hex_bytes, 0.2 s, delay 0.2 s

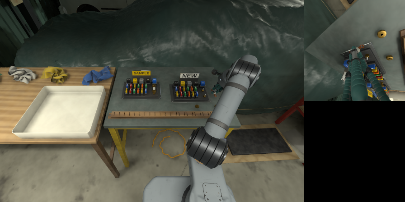R 428 693 700, -7 93 37, 15 37 -92, 19. Base. Head 0 49. Camera 755, 0 75 66, 100 0 0

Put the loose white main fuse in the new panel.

6FE7A97E67FB83C898E3A800800800800800
